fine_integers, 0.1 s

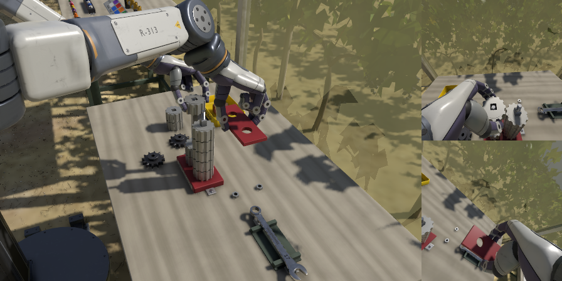R 552 -392 302, 0 -14 -99, 100 0 0, 45, tips 15 16 124, 23 76 126, 6 76 125, -10 43 56, -22 41 51. L 542 -165 223, 14 -54 -83, -97 -26 1, 50, tips 15 -13 125, 24 -77 126, 6 -78 125, -10 -42 56, -22 -41 51. Base. Camera 274 -877 677, 32 73 -61, 92 -40 1
55153,-39231,30239,21483,21535,-1529,4467,1484,1614,12445,2330,7568,12560,631,7593,12527,-1025,4308,5613,-2171,4145,5118,54215,-16480,22317,21478,-16490,6422,4984,1507,-1273,12453,2390,-7701,12559,607,-7813,12531,-982,-4212,5609,-2196,-4143,5088,0,0,0

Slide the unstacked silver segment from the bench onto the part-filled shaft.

55139,-39216,30278,21481,21534,-1532,2971,1656,3715,12044,2234,6455,12361,639,6580,12219,-1063,4267,5558,-2107,4092,5151,54248,-16384,18416,21492,-16487,6412,3526,1703,-4023,11936,2255,-6328,12336,635,-6423,12226,-992,-4229,5598,-2161,-4146,5077,1,9,1
